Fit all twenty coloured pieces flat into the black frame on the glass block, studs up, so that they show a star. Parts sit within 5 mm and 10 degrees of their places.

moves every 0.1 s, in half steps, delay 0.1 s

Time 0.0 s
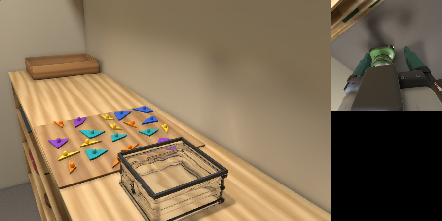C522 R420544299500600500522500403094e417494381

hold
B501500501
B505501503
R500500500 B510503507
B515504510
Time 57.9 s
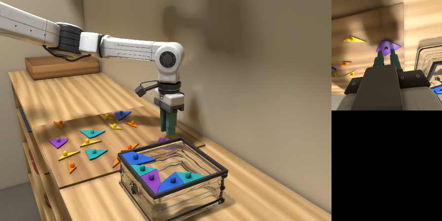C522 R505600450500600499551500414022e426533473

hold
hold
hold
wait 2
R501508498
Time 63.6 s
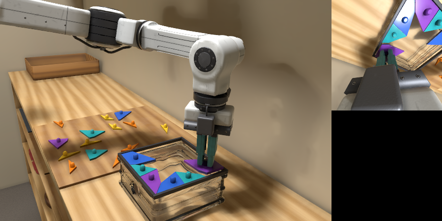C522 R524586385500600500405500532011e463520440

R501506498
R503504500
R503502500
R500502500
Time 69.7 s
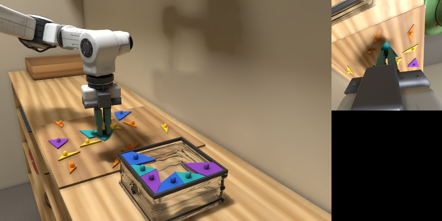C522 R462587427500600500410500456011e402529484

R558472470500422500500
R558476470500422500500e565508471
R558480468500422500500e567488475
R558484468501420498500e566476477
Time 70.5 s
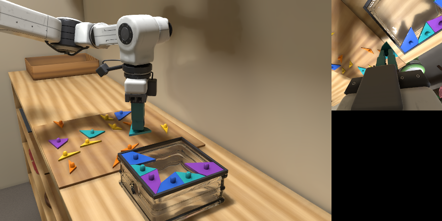C522 R486578414499600500504500400011e429529472

R557494469501422498500e549492465
R557496469500420500500e550478468
R558498470498420499500e548484464
R560500469500422497500
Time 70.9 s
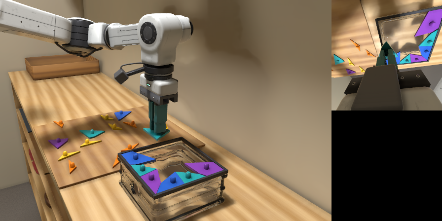C522 R499577408499600500558501419011e441528465

R558502470501422498500
R557508469500422500500
R555512471498426499500e535506454
R547514474500436497500
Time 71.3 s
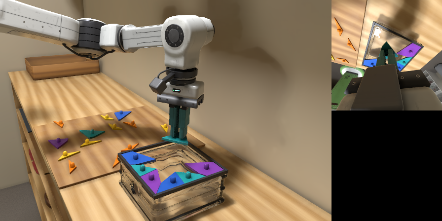C522 R511578401499600500593501464011e450529455

R537516481501448498500
R523520488501466498500
R514518493500480500500
R505510497
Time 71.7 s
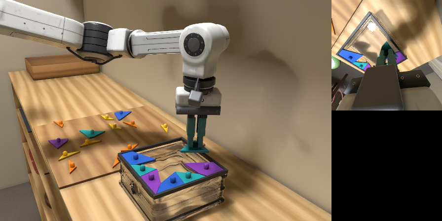C522 R519581397499600500600501500011e455530447

hold
R500500500
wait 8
R500500500
R500506500500500497500
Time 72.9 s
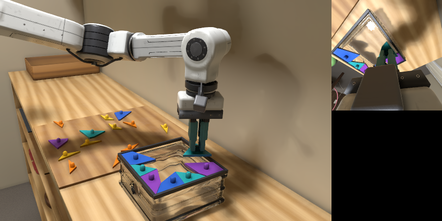C522 R520583397499600500600501505011e455531447

R500510503
R500512503
R500510500
R498512499
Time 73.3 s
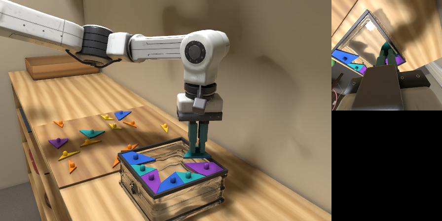C522 R521585397501600500600499505011e454532447

R498512499
R501510498
R505504497
R505502497
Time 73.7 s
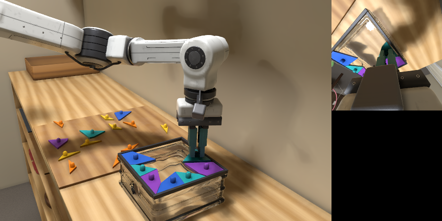C522 R521587397501600500600499505011e454534446

R504502498
hold
R500500500
hold
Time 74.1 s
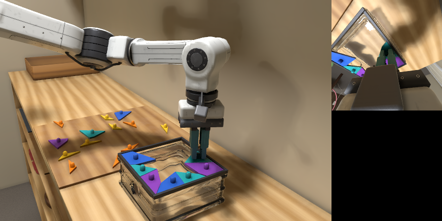C522 R521588396501600500600499505011e455534446

hold
R500500500500500500511
hold
hold
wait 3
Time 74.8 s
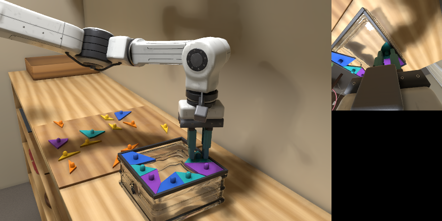C522 R522588396501600500600499505022e455534446

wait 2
R500488500
R497476503500498500500
R485468524500496500500e488484527
R471470554500492500500e470488548
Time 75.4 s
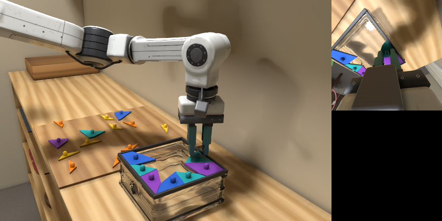C522 R521585397501600500600499506022e455533446

R457478584500486500500e448500566
R444490602499484502500e430510575
R438498612499482502500e419512576
R437502617500482500500e413514571
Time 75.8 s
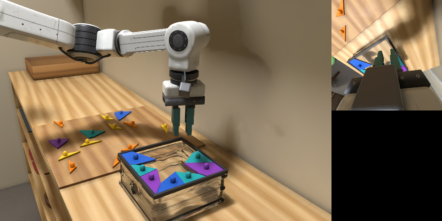C522 R511581416501600499599499516022e444532459

R437506617502482501500e411512564
R436510618502482501500e410510555
R437510617500482503500e408510549
R437512617499482502500e409508541
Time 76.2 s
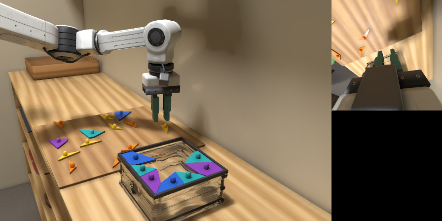C522 R498583440501600500596499529022e425535473

R438516615500482500500e409508534
R437516617502482501500e413506527
R437518617502482501500e418504521
R438520615500482500500e424502517
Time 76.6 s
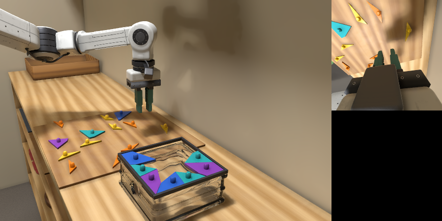C522 R484586465500600500591500542022e405537480

R438522615500480500500e427502513
R438524615502482501500e436500509
R441528612502482501500e447500505
R443532606500484500500e455502501
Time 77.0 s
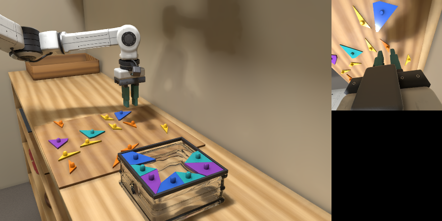C522 R471591489500600500585500553022e390537483

R452536590500486500500e467506499
R461536569502488501500e478508498
R479532537e490510497
R490526515e495508496
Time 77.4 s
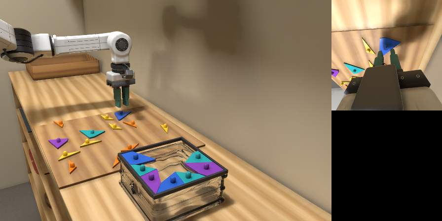C522 R461599507500600500579500562022e383539483

hold
R500504500
hold
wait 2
R500508500
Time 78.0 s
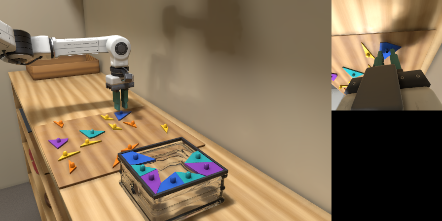C522 R461602508500600500579500562022e382540482

R500516500
R500518500
R500516500498498499478
R500512500
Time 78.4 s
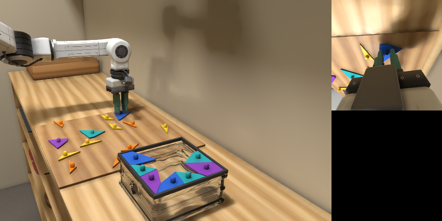C522 R461604508499600500579500562022e382541482

R500506500
hold
hold
hold
